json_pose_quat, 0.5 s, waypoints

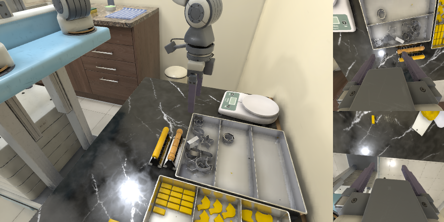R 524 -430 243, 0 0 -100, 0 -100 0, 80. L 796 9 153, 3 0 -100, -7 -100 0, 80. Camera 836 -427 473, -22 73 -65, 96 29 1
{"right": {"position": [0.524, -0.430, 0.243], "rotation": [0.000, -1.000, 0.000, 0.000], "gripper": 0.080}, "left": {"position": [0.796, 0.009, 0.153], "rotation": [0.001, 0.999, -0.033, 0.018], "gripper": 0.080}}

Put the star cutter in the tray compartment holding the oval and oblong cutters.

{"left": {"position": [0.757, 0.022, 0.180], "rotation": [0.001, 0.999, -0.033, 0.003]}}
